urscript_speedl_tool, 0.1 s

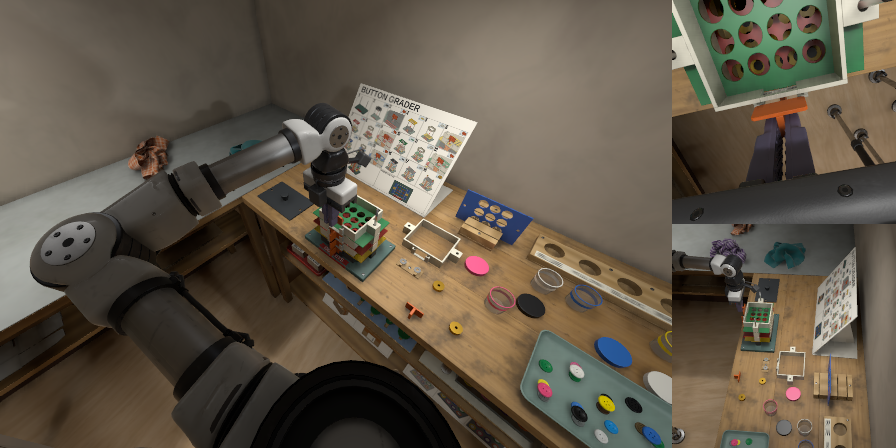R -13 433 417, 1 100 1, 73 0 -68, 5. Base. Head 10 47. Camera 592, 0 73 68, 100 0 0

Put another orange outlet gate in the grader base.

speedl(in_tool([0.001, -0.002, 0.021, 0.00, 0.00, 0.00]), a=5)
rq_move(254)
set_base([0.000, 0.000, 0.00])
set_head([0.00, 0.00])
